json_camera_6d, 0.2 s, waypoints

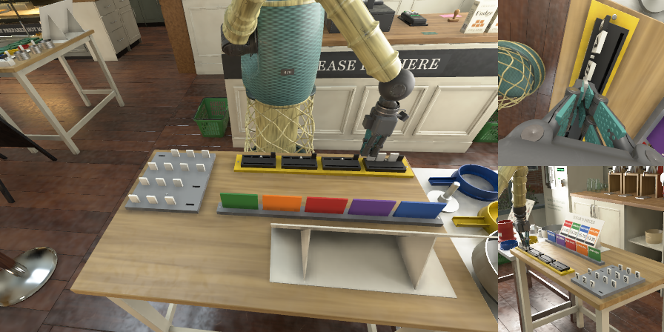R 413 -52 807, 2 75 66, -11 66 -75, 5. Base. Camera 1408, -6 -72 -69
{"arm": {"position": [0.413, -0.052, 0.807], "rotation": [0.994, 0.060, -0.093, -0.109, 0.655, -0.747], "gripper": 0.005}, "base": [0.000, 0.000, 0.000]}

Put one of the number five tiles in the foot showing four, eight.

{"arm": {"position": [0.411, -0.047, 0.809], "rotation": [0.993, 0.045, -0.108, -0.109, 0.690, -0.716], "gripper": 0.000}, "base": [0.000, 0.000, 0.001]}
